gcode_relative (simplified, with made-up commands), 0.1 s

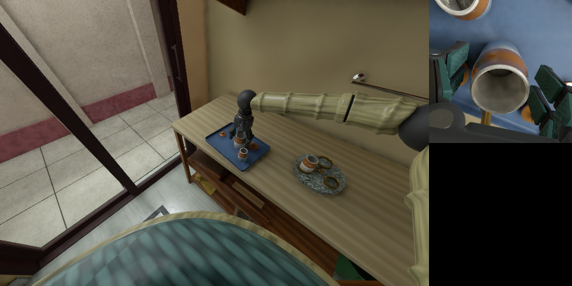R 642 256 58, 0 0 -100, 0 100 0, 85. Camera 115 47 603, 56 40 -72, 59 -81 0

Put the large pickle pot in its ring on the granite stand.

G4 P0
